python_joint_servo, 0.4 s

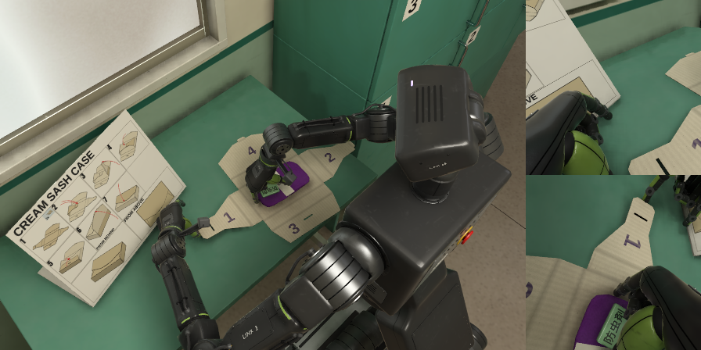R joints 48 13 -66 91 49 -85 -2, 411 12 834, -14 -34 -93, 36 85 -37, 66, tips 15 -12 123, 15 94 127, 6 44 74, -10 40 66, -21 39 59. L joints 16 46 -29 91 74 -36 -1, 508 231 825, 7 -46 -88, -95 23 -19, 58, tips 13 3 124, 15 -97 125, 6 -44 74, -10 -40 66, -21 -39 60. Torso joints 461. Base. Camera -113 535 2028, 41 -38 -83, -69 -72 0
right.servo_j([0.835, 0.234, -1.147, 1.597, 0.858, -1.486, -0.034])
right.gripper.move(0.066)
right.move_thumb(0.015, -0.012, 0.123)
right.move_index(0.015, 0.094, 0.127)
right.move_middle(0.006, 0.044, 0.074)
right.move_ring(-0.010, 0.040, 0.066)
right.move_little(-0.021, 0.039, 0.059)
left.servo_j([0.284, 0.812, -0.500, 1.592, 1.294, -0.633, -0.014])
left.gripper.move(0.058)
left.move_thumb(0.013, 0.003, 0.124)
left.move_index(0.015, -0.097, 0.125)
left.move_middle(0.006, -0.044, 0.074)
left.move_ring(-0.010, -0.040, 0.066)
left.move_little(-0.021, -0.039, 0.060)
torso.move(0.461)
base.move(0.000, 0.000, 0.000)

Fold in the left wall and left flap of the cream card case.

right.servo_j([0.836, 0.232, -1.149, 1.594, 0.857, -1.487, -0.035])
right.gripper.move(0.069)
right.move_index(0.016, 0.100, 0.125)
right.move_middle(0.006, 0.044, 0.073)
right.move_little(-0.021, 0.039, 0.060)
left.servo_j([0.290, 0.810, -0.501, 1.669, 1.195, -0.660, 0.113])
left.move_thumb(0.015, 0.003, 0.124)
left.move_index(0.015, -0.096, 0.125)
